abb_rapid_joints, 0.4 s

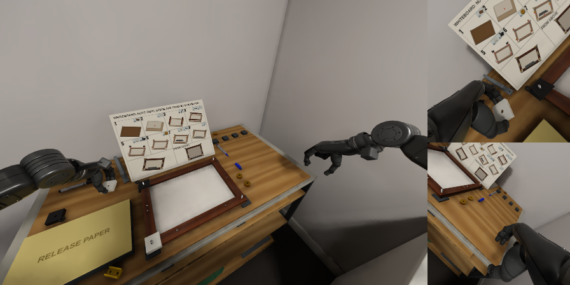R joints 90 73 -78 88 104 -62 -26, 522 -399 134, 0 0 -100, 79 61 0, 51, tips 15 14 124, 24 80 125, 7 80 126, -10 40 66, -22 39 59. L joints 80 80 -76 116 57 -66 55, 478 398 91, 0 0 -100, -97 -24 0, 40, tips 15 -18 124, 24 -73 125, 7 -73 125, -10 -41 62, -21 -40 56. Torso joints 228. Base. Head 0 30. Camera 135 0 531, 81 0 -59, 0 -100 0
T_ROB_R: MoveAbsJ [89.9,73.4,-77.7,88.2,103.9,-62.4,-26.3], vmax, fine, tool0;
T_ROB_R: g_MoveTo 51.3;
T_ROB_R: Set_thumb [14.7,13.6,124.3];
T_ROB_R: Set_index [24.1,80.0,125.1];
T_ROB_R: Set_middle [6.5,79.9,125.7];
T_ROB_R: Set_ring [-9.6,40.4,65.5];
T_ROB_R: Set_little [-21.6,39.4,59.3];
T_ROB_L: MoveAbsJ [80.0,80.4,-75.9,115.5,57.1,-66.3,55.2], vmax, fine, tool0;
T_ROB_L: g_MoveTo 40.2;
T_ROB_L: Set_thumb [15.1,-17.7,124.2];
T_ROB_L: Set_index [24.0,-72.8,125.1];
T_ROB_L: Set_middle [6.7,-73.0,125.3];
T_ROB_L: Set_ring [-9.6,-41.0,61.9];
T_ROB_L: Set_little [-21.5,-40.1,56.0];
Set_torso [228.0];
Set_base [0.0,0.0,0.0];
Set_head [-0.1,30.0];

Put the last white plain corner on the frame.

T_ROB_R: MoveAbsJ [89.9,73.4,-77.7,88.2,103.9,-62.5,-26.3], vmax, fine, tool0;
T_ROB_R: g_MoveTo 50.8;
T_ROB_R: Set_thumb [14.9,13.4,124.3];
T_ROB_R: Set_index [24.1,80.2,125.1];
T_ROB_R: Set_middle [6.5,80.3,125.7];
T_ROB_R: Set_ring [-9.7,40.6,65.5];
T_ROB_R: Set_little [-21.5,39.4,59.4];
T_ROB_L: MoveAbsJ [82.7,66.5,-77.8,123.3,50.2,-82.5,74.4], vmax, fine, tool0;
T_ROB_L: g_MoveTo 25.6;
T_ROB_L: Set_thumb [15.8,-21.8,123.4];
T_ROB_L: Set_index [23.8,-70.9,124.8];
T_ROB_L: Set_middle [6.6,-71.1,124.8];
T_ROB_L: Set_ring [-9.7,-41.1,61.9];
T_ROB_L: Set_little [-21.2,-40.1,55.9];
Set_base [0.0,0.2,0.0];
Set_head [-0.2,29.9];
